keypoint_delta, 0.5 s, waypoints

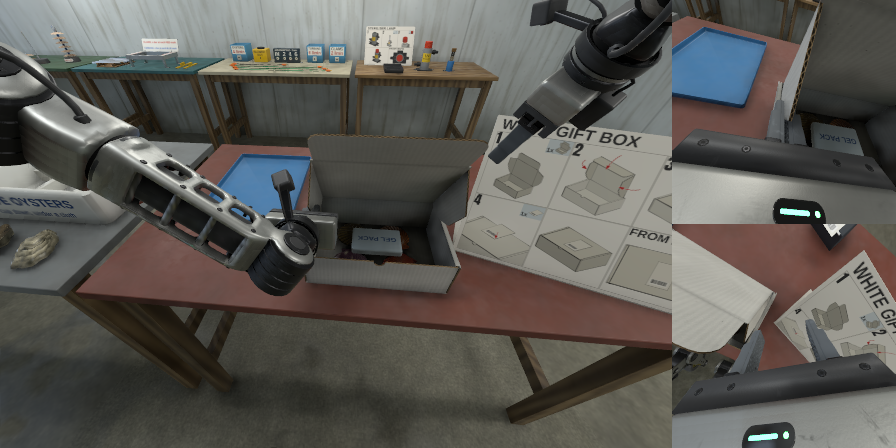R 271 162 364, -3 88 48, 78 -28 56, 59. L -45 310 380, 9 37 92, 99 1 -10, 2. Base. Head 3 42. Camera 442, 0 67 74, 100 0 0

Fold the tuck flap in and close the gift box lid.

R464475531526511475479502503 L500500500495502501504502500 B500500500
